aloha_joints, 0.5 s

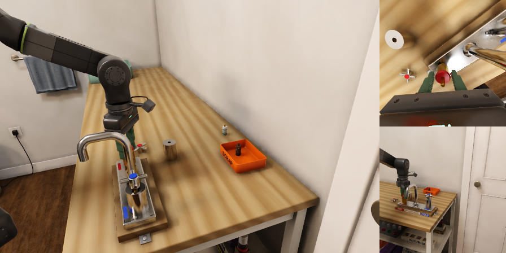R joints 37 35 82 0 63 -146, 424 -357 907, 0 1 -100, -94 -33 0, 43. Torso joints 378. Camera 22 -834 1262, 76 49 -44, 52 -85 -5
[0.648, 0.613, 1.426, 0.003, 1.107, -2.555, 0.39, 0.378]

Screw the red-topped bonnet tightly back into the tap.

[0.647, 0.611, 1.430, 0.002, 1.103, -2.619, 0.00, 0.378]
